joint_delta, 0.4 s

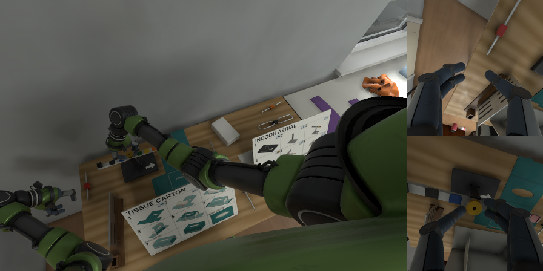R joints -33 33 62 38 -86 103, 546 164 939, 1 -1 -100, 36 -93 1, 33, tips 0 -26 145, 12 24 147, -12 24 147. L joints 43 10 89 40 -110 81, 437 458 891, 0 0 -100, 38 -92 0, 36, tips 0 27 145, 12 -26 146, -12 -26 146. Torso joints 719. Base. Camera 97 -22 1708, 47 -18 -87, -36 -93 0

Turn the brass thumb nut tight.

R495620284471314113490t500505500i500494500m500495500 L500499501500499500501t500500499i500500500m500500500 B500500500
